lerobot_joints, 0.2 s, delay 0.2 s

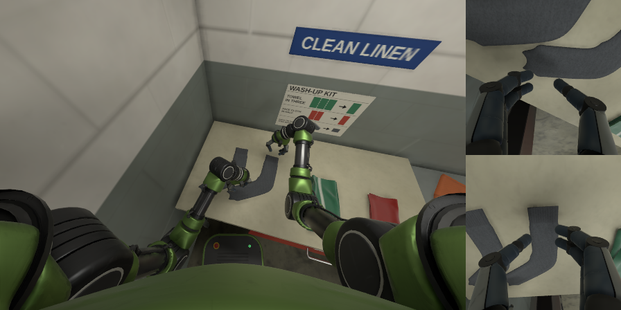R joints 10 21 89 41 -101 107, 597 -239 975, 0 0 -100, -26 -97 0, 36, tips 0 -27 145, 12 26 147, -12 26 146. L joints -32 -4 120 26 -85 142, 383 -26 973, 0 0 -100, 24 -97 0, 32, tips 0 25 146, 12 -24 146, -12 -24 146. Torso joints 715. Base. Camera 103 0 1707, 53 0 -85, 1 -100 0
{"right_j1.pos": 9.8, "right_j2.pos": 20.8, "right_j3.pos": 88.7, "right_j4.pos": 40.9, "right_j5.pos": -101.5, "right_j6.pos": 106.7, "right_grip.pos": 29, "right_thumb_x.pos": 0.0, "right_thumb_y.pos": -27.0, "right_thumb_z.pos": 145.3, "right_index_x.pos": 11.5, "right_index_y.pos": 26.2, "right_index_z.pos": 146.5, "right_middle_x.pos": -11.5, "right_middle_y.pos": 25.9, "right_middle_z.pos": 146.4, "left_j1.pos": -32.2, "left_j2.pos": -4.1, "left_j3.pos": 120.1, "left_j4.pos": 26.3, "left_j5.pos": -85.4, "left_j6.pos": 141.5, "left_grip.pos": 25, "left_thumb_x.pos": 0.0, "left_thumb_y.pos": 25.2, "left_thumb_z.pos": 145.6, "left_index_x.pos": 11.5, "left_index_y.pos": -23.9, "left_index_z.pos": 146.3, "left_middle_x.pos": -11.5, "left_middle_y.pos": -23.6, "left_middle_z.pos": 146.3, "t1.pos": 715.5, "forward.pos": 0.0, "left.pos": 0.0, "turn_left.pos": 0.0}

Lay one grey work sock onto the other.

{"right_j1.pos": 9.8, "right_j2.pos": 20.8, "right_j3.pos": 77.9, "right_j4.pos": 39.6, "right_j5.pos": -92.2, "right_j6.pos": 100.7, "right_grip.pos": 29, "right_thumb_x.pos": 0.0, "right_thumb_y.pos": -27.1, "right_thumb_z.pos": 145.2, "right_index_x.pos": 11.5, "right_index_y.pos": 27.1, "right_index_z.pos": 146.5, "right_middle_x.pos": -11.5, "right_middle_y.pos": 25.8, "right_middle_z.pos": 146.5, "left_j1.pos": -29.9, "left_j2.pos": -6.5, "left_j3.pos": 111.6, "left_j4.pos": 28.2, "left_j5.pos": -76.7, "left_j6.pos": 134.6, "left_grip.pos": 25, "left_thumb_x.pos": 0.0, "left_thumb_y.pos": 25.3, "left_thumb_z.pos": 145.5, "left_index_x.pos": 11.5, "left_index_y.pos": -24.0, "left_index_z.pos": 146.3, "left_middle_x.pos": -11.5, "left_middle_y.pos": -23.0, "left_middle_z.pos": 146.8, "t1.pos": 715.4, "forward.pos": 0.1, "left.pos": -0.2, "turn_left.pos": 0.0}
